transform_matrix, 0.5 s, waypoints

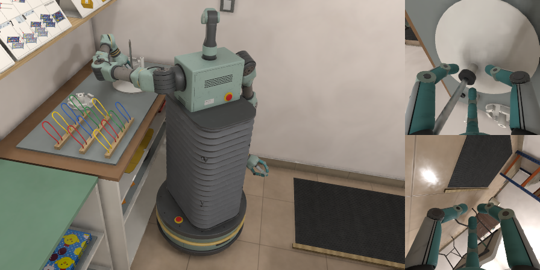R -90 -395 356, -62 -54 -57, -38 -43 82, 22, tips 0 -19 146, 16 10 147, -16 10 147. L 592 182 834, -10 -42 -90, 21 87 -44, 57, tips 0 35 147, 33 -18 147, -32 -18 148. Base. Camera -1172 782 1781, 67 -43 -60, -51 -86 5
right matrix: 0.682 -0.382 -0.624 -0.090 -0.729 -0.426 -0.536 -0.395 -0.061 0.820 -0.568 0.356; gripper: 0.022; thumb: 0.000 -0.019 0.146; index: 0.016 0.010 0.147; middle: -0.016 0.010 0.147
left matrix: -0.972 0.212 -0.102 0.592 0.235 0.875 -0.423 0.182 0.000 -0.436 -0.900 0.834; gripper: 0.057; thumb: 0.000 0.035 0.147; index: 0.033 -0.018 0.147; middle: -0.032 -0.018 0.148
base: 0.000 0.000 0.000

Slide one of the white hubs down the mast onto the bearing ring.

right matrix: 0.683 -0.379 -0.625 -0.089 -0.728 -0.426 -0.537 -0.396 -0.063 0.821 -0.567 0.356; index: 0.017 0.010 0.147; middle: -0.017 0.010 0.147
left matrix: -0.972 0.213 -0.100 0.593 0.235 0.876 -0.421 0.204 -0.003 -0.433 -0.902 0.874; gripper: 0.055; index: 0.031 -0.018 0.147; middle: -0.031 -0.018 0.147
base: 0.000 0.000 0.001
